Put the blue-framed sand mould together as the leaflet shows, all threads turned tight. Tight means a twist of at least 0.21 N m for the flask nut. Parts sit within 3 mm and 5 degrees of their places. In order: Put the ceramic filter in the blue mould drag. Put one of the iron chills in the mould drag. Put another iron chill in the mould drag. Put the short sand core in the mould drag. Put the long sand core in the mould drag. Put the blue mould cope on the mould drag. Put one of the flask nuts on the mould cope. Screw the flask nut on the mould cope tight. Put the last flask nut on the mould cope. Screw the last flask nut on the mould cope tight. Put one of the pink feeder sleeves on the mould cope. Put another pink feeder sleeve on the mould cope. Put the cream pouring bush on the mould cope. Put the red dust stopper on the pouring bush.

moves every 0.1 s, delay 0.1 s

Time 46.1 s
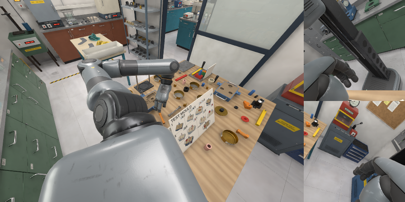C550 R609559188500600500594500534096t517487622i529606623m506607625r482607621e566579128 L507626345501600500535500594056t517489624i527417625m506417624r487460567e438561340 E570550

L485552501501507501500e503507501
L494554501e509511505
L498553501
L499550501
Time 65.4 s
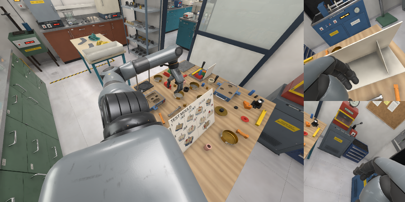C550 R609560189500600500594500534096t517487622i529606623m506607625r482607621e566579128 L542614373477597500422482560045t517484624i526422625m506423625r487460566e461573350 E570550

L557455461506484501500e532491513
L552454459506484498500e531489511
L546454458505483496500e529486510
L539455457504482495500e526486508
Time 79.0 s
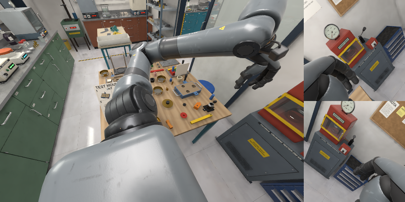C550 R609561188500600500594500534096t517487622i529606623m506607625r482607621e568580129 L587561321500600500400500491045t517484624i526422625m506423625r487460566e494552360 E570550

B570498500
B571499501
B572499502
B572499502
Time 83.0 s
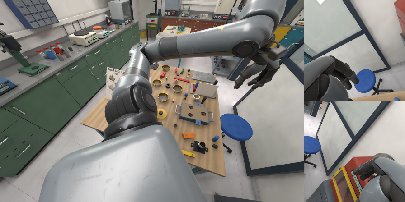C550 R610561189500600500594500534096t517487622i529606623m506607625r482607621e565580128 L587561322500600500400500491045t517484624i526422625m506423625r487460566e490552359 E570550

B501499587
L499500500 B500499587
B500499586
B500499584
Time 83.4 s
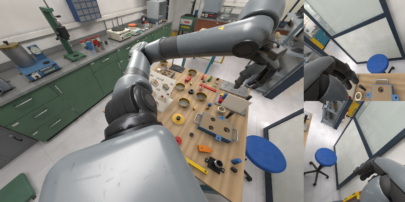C550 R610561189499600500594501534096t517487622i529606623m506607625r482607621e568580130 L587562322500600500400500491045t517484624i526422625m506423625r487460566e485552359 E570550

L499499500 B500499583
B501499581
B501499578
B501499575
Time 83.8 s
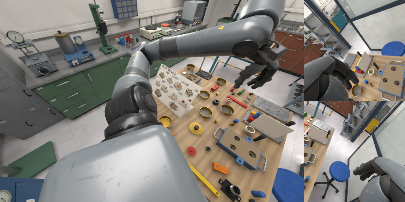C550 R610561189500600500594500534096t517487622i529606623m506607625r482607621e569580130 L587561322500600500400500491045t517484624i526422625m506423625r487460566e486552359 E570550

B500499572
R499500499 B500499568
L499499499 B501499564
B501499558
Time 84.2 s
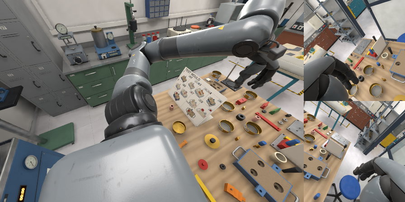C550 R610561189500600500594500534096t517487622i529606623m506607625r482607621e568580130 L587561322500600500400500491045t517484624i526422625m506423625r487460566e487552359 E570550

L501500499 B501499554
B500499550
R500500499 B501499544
B501499538
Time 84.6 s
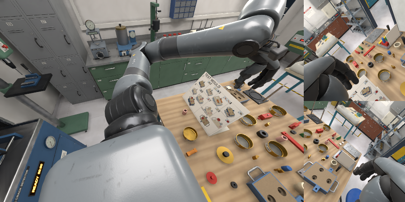C550 R610561189500600500594500534096t517487622i529606623m506607625r482607621e567580129 L587561321500600500400500491045t517484624i526422625m506423625r487460566e488552359 E570550

R499500499 B501499532
L500500499 B500499527
R500500499 B500499521
L501500499 B500499514
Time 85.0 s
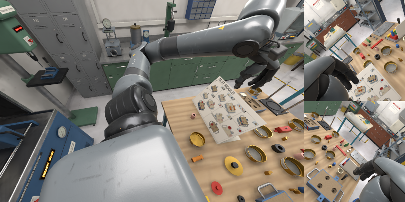C550 R610561189500600500594500534096t517487622i529606623m506607625r482607621e565580128 L587561321500600500400500491045t517484624i526422625m506423625r487460566e490552359 E570550

R500500498 B501499508
hold
hold
R500500500 L500500499
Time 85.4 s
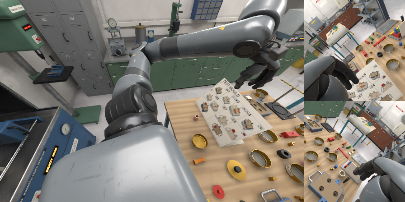C550 R610561188500600500594500534096t517487622i529606623m506607625r482607621e565580128 L587561321500600500400500491045t517484624i526422625m506423625r487460566e490553359 E570550

hold
hold
hold
hold
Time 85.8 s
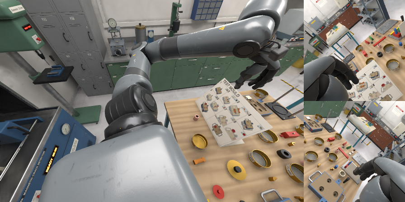C550 R609561188500600500594500534096t517487622i529606623m506607625r482607621e565580128 L587561321500600500400500491045t517484624i526422625m506423625r487460566e490552359 E570550

hold
B500500500 E496500
E480501
E455504
E424507
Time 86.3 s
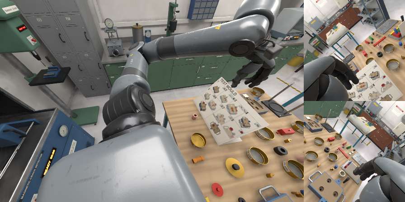C550 R612561196500600500591500541096t517487622i529606623m506607625r482607621e572580133 L580561327500600500401500484045t517484624i526422625m506423625r487460566e481552358 E565550

E394510
E369512
E351514
E340515
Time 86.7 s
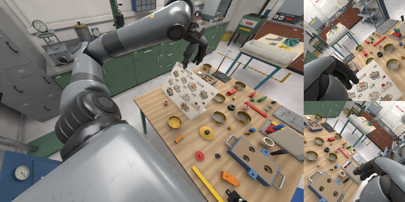C553 R615560257500600500559500581096t517487622i529606623m506607625r482607621e612579182 L523560355500600500422500437045t517484624i526422625m506423625r487460566e421552333 E536553

E338515
E345515
E360513
E382511
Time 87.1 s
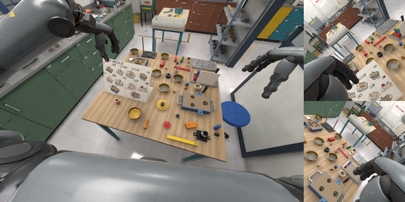C557 R574559325500600500495500600096t517487622i529606623m506607625r482607621e619578264 L441559343500600500479500402045t517484624i526422625m506423625r487460566e376550262 E497557

E410508
E443505
hold
hold
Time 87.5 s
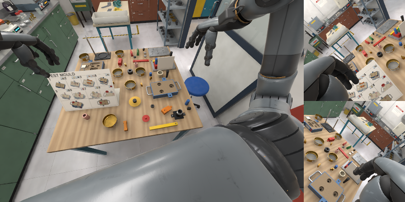C558 R542558343500600500465500594096t517487622i529606623m506607625r482607621e603578300 L410559319500600500510500401045t517484624i526422625m506423625r487460566e373550222 E479558

hold
hold
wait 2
L504509499t500501500i500499500m500499500
L509520498500499500500t500506500i501494500m500493500
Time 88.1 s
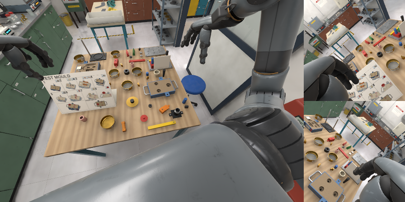C558 R541558344500600500463500593096t517487622i529606623m506607625r482607621e603578301 L409559318500600500512500401045t517484624i526422625m506423625r487460566e373550220 E478558

L514533497500498500500t500512500i501488500m500488500
L517540496500498500500t500516500i501484500m500484500
L515534496t500516500i501486500m500485500
L511525497500499500500i501491500
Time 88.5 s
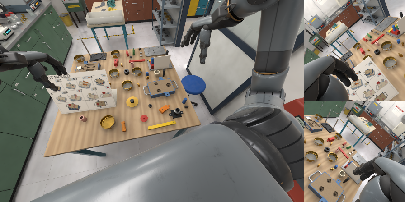C558 R541558344500600500463500593096t517487622i529606623m506607625r482607621e603578301 L414572317500600500514500401067t517495624i527411625m506411625r487460566e373554218 E478558

L509521498e503522503
L509519499e511555514
L508520499500499500500e526584522
L509524498e543592524
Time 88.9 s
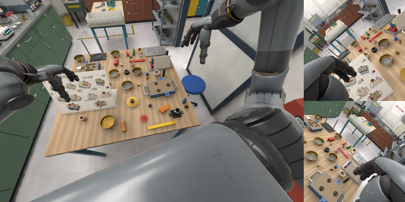C558 R541558344500600500463500593096t517487622i529606623m506607625r482607621e602578301 L419582316500600500515500401087t517505624i528402625m506402625r487460566e376567220 E478558

L511527497500498501500e549577516
L513529496e543554505
L515533495499499501500e533535492
L518542495499498500500e522521481
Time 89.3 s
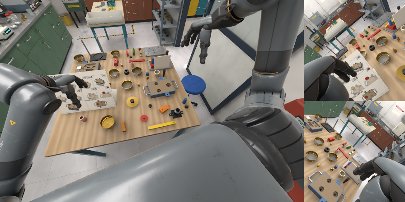C558 R541558344500600500463500593096t517487622i529606623m506607625r482607621e602577301 L424594315500600500517500401087t517505624i528402625m506402625r487460566e397602224 E478558

L519548495500498500500e514513474
L520550495500498500500
L521550495500498500500
L522550495500498500500
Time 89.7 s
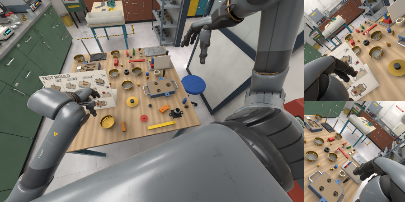C558 R541558344500600500463500593096t517487622i529606623m506607625r482607621e603578301 L433615313500600500520500402087t517505624i528402625m506402625r487460566e403607214 E478558

L521549495500498500500
L521549494500498500500
L521550494500498500500
L520550494500497500500
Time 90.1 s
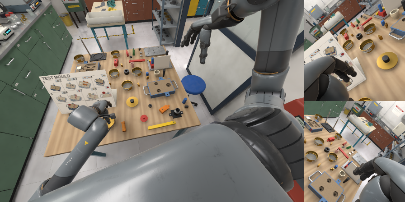C558 R541558344500600500463500593096t517487622i529606623m506607625r482607621e602578301 L442636310500600500523500403087t517505624i528402625m506402625r487460566e410611207 E478558

L520549495e514506491
L519547496500498500500e513505494
L514542497e512505496
L507533498e507503496
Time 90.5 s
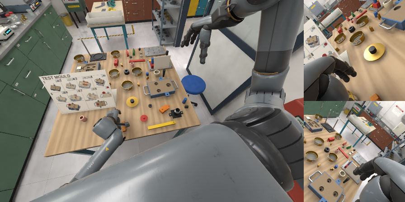C558 R541558344500600500463500593096t517487622i529606623m506607625r482607621e602578301 L451657308500600499527500404087t517505624i528402625m506402625r487460566e416613204 E478558

L501520499
L499509499
hold
hold
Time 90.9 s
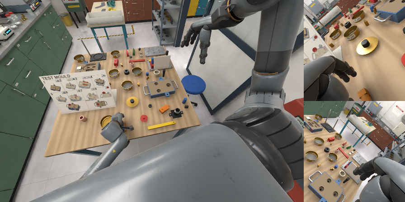C558 R541558344500600500463500593096t517487622i529606623m506607625r482607621e603578301 L452665308500600500527500404087t517505624i528402625m506402625r487460566e417614204 E478558

L500499500
hold
L500501500
L498508500
L496517499
L496522499
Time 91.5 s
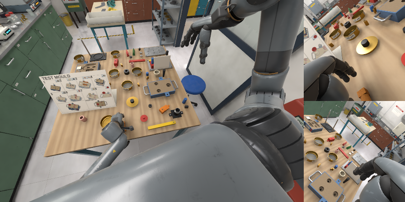C558 R541558344500600500463500593096t517487622i529606623m506607625r482607621e602578301 L451666308500600500527500404087t517505624i528402625m506402625r487460566e417614204 E478558

L497524499501499499500
L498523500
L499519500
L500510500
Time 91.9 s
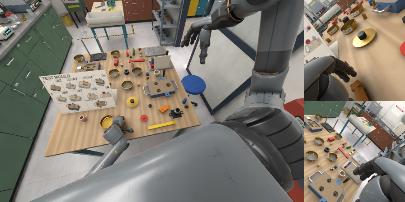C558 R541558344500600500463500593096t517487622i529606623m506607625r482607621e602578301 L450677308500600500528500404087t517505624i528402625m506402625r487460566e419614203 E478558

hold
L500500500
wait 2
Rr500499500
Rr502480501
Rr504449488
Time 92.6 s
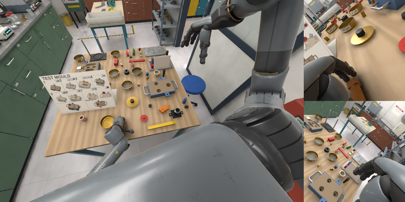C558 R541558344500600500463500593096t517487622i529606623m506607625r482606621e602578301 L450679308501600501528500404087t517505624i528402625m506402625r487460566e419615203 E478558

Rr505438458
Rr503458448
Rr501485461
hold
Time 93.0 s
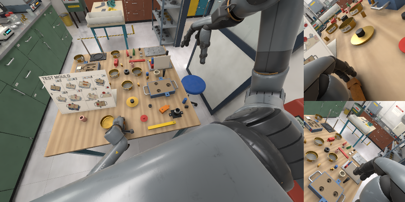C558 R541558344500600500463500593096t517487622i529606623m506607625r487540576e602578301 L450679308501600501528500404087t517505624i528402625m506402625r487460566e419615203 E478558

Rr500500495
Lt500498500i500502500m500502500
Lt500496500i500504500m500504500
Rr500500499 Li500504500m500505500
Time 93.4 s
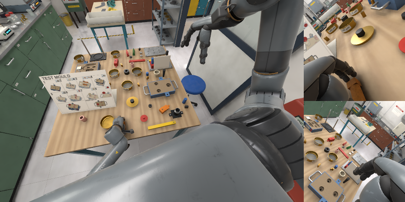C558 R541558344500600500463500593096t517487622i529606623m506607625r487540567e602578301 L450679308501600501528500404083t517503624i528404625m506403625r487460566e419615203 E478558

Lt500497500i500504500m500505500
Lt500497500i500504500m500505500
Li500504500m500505500
Lt500497500i500504500m500505500
